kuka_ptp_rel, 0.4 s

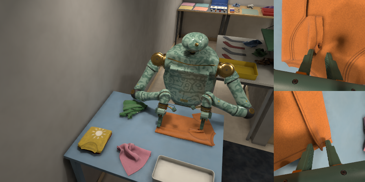R joints 43 27 -54 128 67 -134 21, 460 -117 35, 50 0 -86, 86 0 50, 28. L joints 46 41 -58 141 89 -139 38, 382 163 36, 33 1 -94, -94 0 -33, 28. Torso joints 258. Base. Camera 1434 99 1072, -75 -29 -60, -35 94 -2

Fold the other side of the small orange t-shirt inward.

R: PTP_REL {A1 2.86, A2 -0.52, A3 0.96, A4 -0.99, A5 18.27, A6 -9.91, A7 9.81}
L: PTP_REL {A1 4.72, A2 0.56, A3 -1.56, A4 -2.13, A5 11.92, A6 -0.38, A7 3.45}
